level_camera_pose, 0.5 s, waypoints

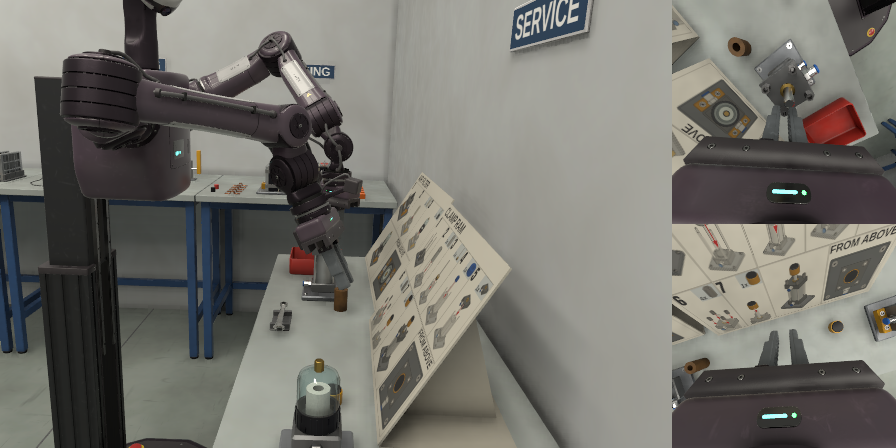R 26 307 878, 45 89 -11, -23 0 -97, 15. L 7 317 1239, -1 100 0, -77 -1 64, 11. Base. Camera 462, 1 23 97, 100 -4 0
R506577469545589489477500403015 L502579560499600500423499564011 B500500500

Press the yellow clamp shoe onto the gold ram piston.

R503594443544587478455500411055 L504566565506600499411506545015
